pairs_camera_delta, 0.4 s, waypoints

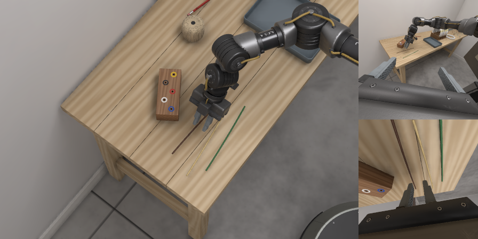R 66 13 1814, -25 67 70, 79 56 -24, 24. L 291 340 1351, -17 -70 69, 99 -11 12, 110. Camera 1751, -2 -38 -92

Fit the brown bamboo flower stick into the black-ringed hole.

R: position x=-12 y=-19 z=+9 rotation rx=+0.2 ry=+1.6 rz=+3.0 | L: position x=+0 y=+0 z=+0
